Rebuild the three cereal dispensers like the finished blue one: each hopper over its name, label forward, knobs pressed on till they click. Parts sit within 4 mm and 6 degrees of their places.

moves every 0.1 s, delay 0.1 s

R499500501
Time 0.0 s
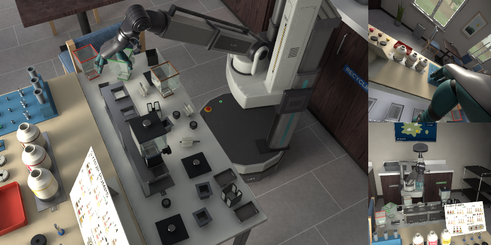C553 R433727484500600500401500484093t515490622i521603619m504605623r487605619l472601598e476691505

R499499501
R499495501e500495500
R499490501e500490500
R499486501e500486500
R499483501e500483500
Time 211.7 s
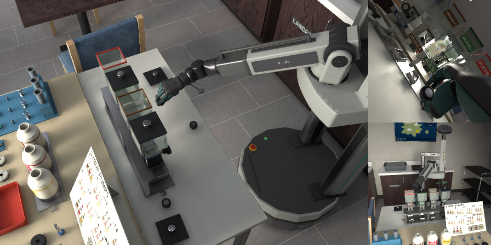C553 R468805515434574488446442439028t515524622i524568623m506568623r492529565l483531557e535772536

R468480518492490532500t503524491i498488497m500487495
R470480517491490531500t502520494i498490498m500489497
R472480517490490531500t502518494i498491498m499490497
R475480516489490530500t502517495m499491497
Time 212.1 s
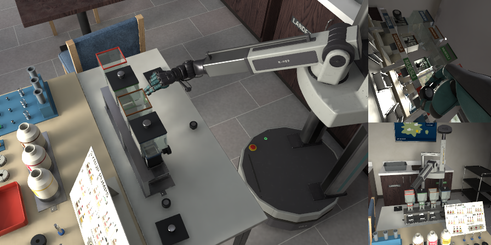C553 R454795522412535469488419443029t515524622i524568623m507569623r492529564l483531556e521786549

R478482514489491528500t502515496i499492498m499492497
R481487507491493521500m500491497
R484493501494495514500t501519494i499490498m500490497l500500501
R490497499497497507500t502524492i498488498m500488496
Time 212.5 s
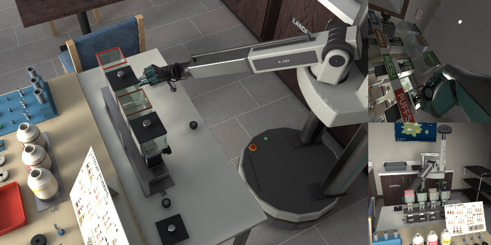C553 R446788525410503458519414454029t516524622i524568623m506568623r492529564l483531556e505796555

Rt502526491i498487497m500487495
hold
Rt502524492i499488497m500488496
R499501500t502522493i499490498m499489497
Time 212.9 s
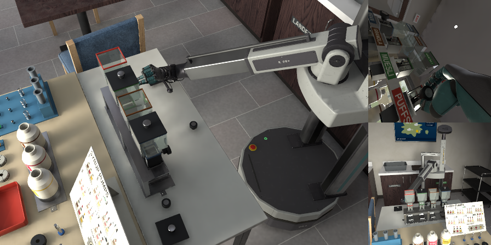C553 R446788525410500457521414455029t516524622i524567623m507568623r492529564l483531557e503797555

R496501498499500501500t501521494m499490497
R493501496499499501500t501520494i498491498
R492501496t501518495i498491498m500491497
R492501497t501516495i499492498m500492497
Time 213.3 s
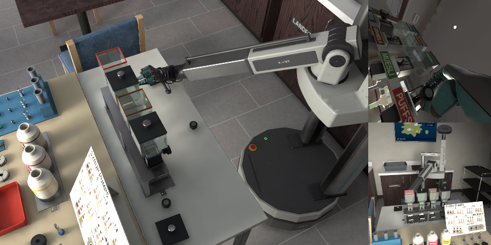C553 R443788523410499456523413456029t515524622i523568623m506568623r492529564l483531557e501798554

R495500498t501515496i499493499
hold
Rt501518495i499491498m500491497
hold
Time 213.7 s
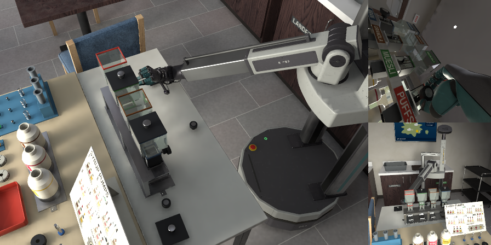C553 R442788523410499456523413456029t515524622i524568623m506568623r492529564l483531557e499798554

Rt501516495i499492498m500492497
R497500498
R495500497t501519495i498491498m500491497
R493500497t502522493i498489498m500489496
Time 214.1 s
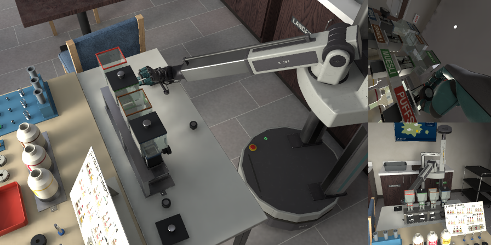C553 R441788522410499456523413456029t515524622i524568623m506568623r492529564l483531557e499798553

R494500497t502524492i498488497m500488495
R496500498
Rm499488496
R500501500
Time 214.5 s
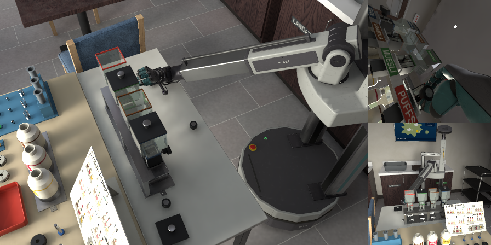C553 R440788522410499456523413456029t516524622i523568623m507568623r492529564l483531557e498798553

R502501501t502526491i499487497m499487495
R504500502
R506500503t502525491
Rt502524492i498488497m500488496
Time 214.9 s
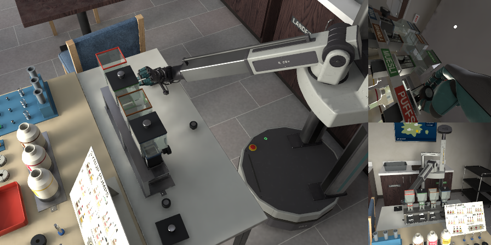C553 R442788522410499456522413455029t515524622i524568623m506568623r492529564l483531557e499798553

Rt502523493i498489498m500489496
R502499501t502522493i498490498
Rt501520494m500490497
R501499501t501517495i499492498m500492497
R499499500t501515496i499493499m500493498
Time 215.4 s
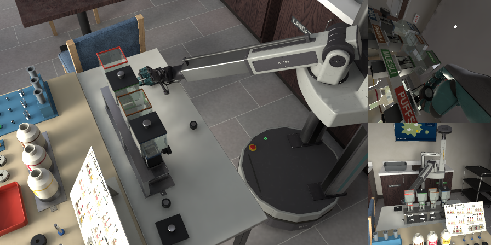C553 R442788522410499456523413455029t515524622i523568623m506568623r492529564l483531557e499798553

R497500499t500511497i499495499m500495498
Rt500504500i500498500m500498500r500500499
Rt500499500i500499500m500499500r500500501
Ri500501500m500501500r499500500
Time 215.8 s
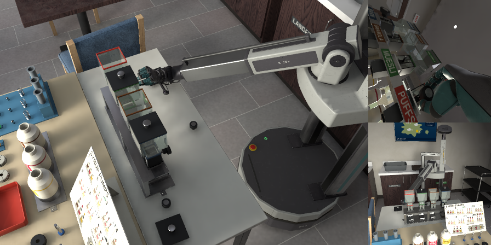C553 R441788522410499456523413456032t515522622i524569623m506569623r492529564l483531557e499798553

Rr500500499
Rt500500499i500501500m500501500r500500499
Rt500497500i500503500m500503500
Rt500495500i500505500m500505500r500500503l500500503
Rt500497500i500505500r500499505l500500505
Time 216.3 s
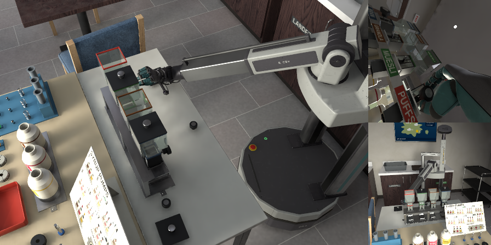C553 R441788522410499456523413456035t515521622i524571623m506571623r492528565l483531557e499798553

Rt500500501r499502509l500501509
Rt500501500r499502507l500501506
Rr499501504
Rt500501500r500501503l500501502
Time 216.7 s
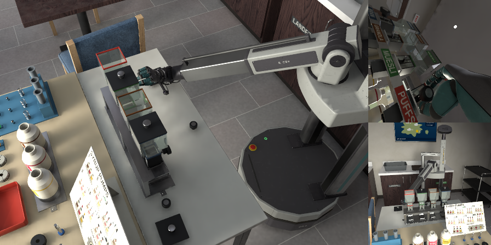C553 R441788522410499456523413456041t515519622i524575623m506575623r492530574l482531565e499798553

Rr500501503l500501502
Rl500501502
R501500501t500499500i500501500m500501500r500501502l500500504
R510500505501501499500t500497500i500503500m500503500l500500504
R519501511502503496500t500501500i500500499m500500499
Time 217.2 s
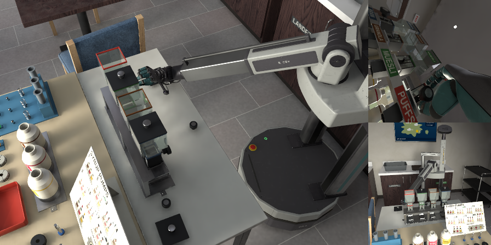C553 R443788523410500456522413455043t515518622i524577623m507577623r492531578l482532569e501798554

R518504517505508488500t500501500i500499500
R511508521508514479500
R506511525509517474500
R505512528508518473500
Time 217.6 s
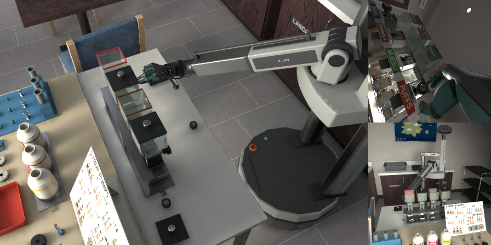C553 R448792532408528474491417446041t515519622i524576623m506576622r492532579l482532570e516788556

R505512530506519471500
R505512531504519470500
R505511532502519470500
R506511533500519470500
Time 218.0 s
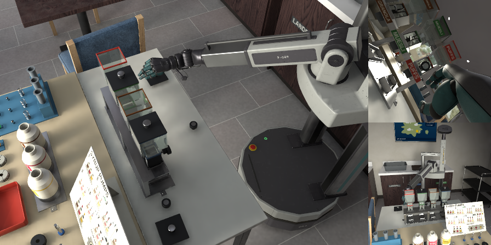C553 R451799546425566499444434450041t515519622i524576623m506576622r492532579l482532570e524773556

R507511534498520470500
R507511534496520470500
R506511533494520471500
R506512533492520472500
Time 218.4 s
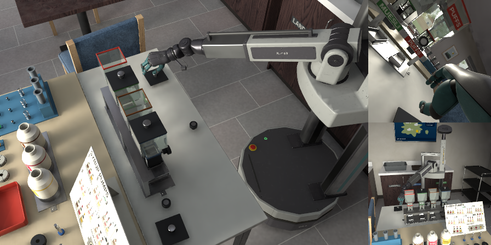C553 R456805561461591510410464474041t515519622i524576623m506576622r492532579l482532570e521760558

R506514531491520473500
R506516527490518474500
R504516518492514480500
R501515510495510487500
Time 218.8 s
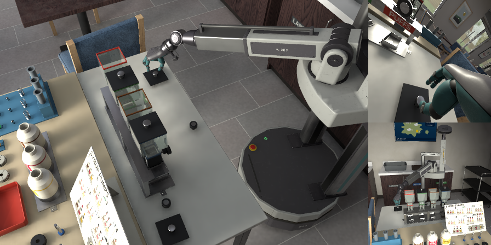C553 R460812572496600502400496500041t515519622i524576623m506576622r492532579l482532570e511756565

R500510504497505494500
hold
hold
hold
R499507499
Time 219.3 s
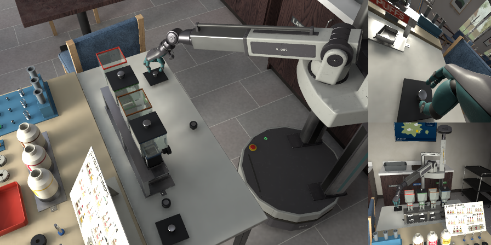C553 R460814573501600499400501505041t515519622i524576623m506576622r492532579l482532570e509757566

R499514499t500502500i500497500
R499516499t500501500i500498500m500499501
R500514499t501511497i499493499m500495499r500499498l500500499
R500509500t500501500i500498500m500499500r500500499l500500501
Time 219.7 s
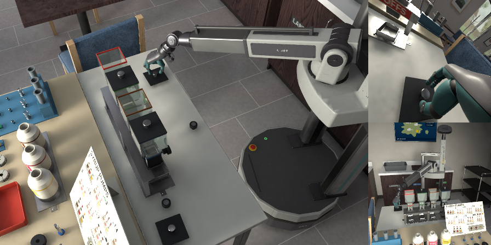C553 R460819573501600499400501505039t515520622i524574623m506575623r492532579l482532570e509761566

Rt499500500m500498500l500500501
Rt500508498i500496499m500495499r500500498l500500499
Rt499500500i500499500m500500501r499500500l500501500
Rt500502501i500496500m500498501
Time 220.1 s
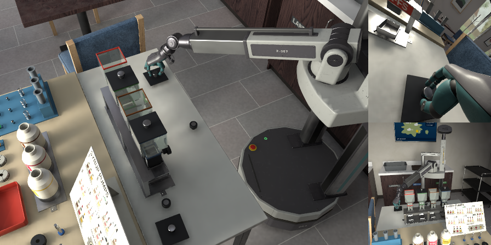C553 R460821573501600499400501505027t515528621i523569622m506570622r492531578l482532570e509763566

Rt500496502i500498501m500497501
Rt500498501i500496500m500495500
Rt500498500i500496500m500494500r500500499
Rt501509498i500494499m500496499l501500500
